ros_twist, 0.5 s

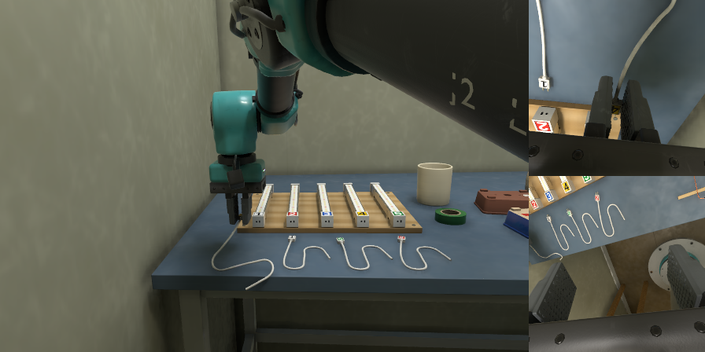R 514 -264 332, 36 1 -93, -64 -73 -25, 94. L 808 73 67, 0 -1 -100, 57 82 -1, 13. Camera 165 329 297, 88 -42 -22, -44 -90 -4

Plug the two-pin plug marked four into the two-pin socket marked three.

right_twist: {linear: {x: 0.000, y: 0.000, z: 0.000}, angular: {x: 0.00, y: 0.00, z: 0.00}}
right_gripper: {position: 0.094}
left_twist: {linear: {x: -0.064, y: -0.177, z: 0.042}, angular: {x: 0.00, y: 0.00, z: 0.05}}
left_gripper: {position: 0.000}
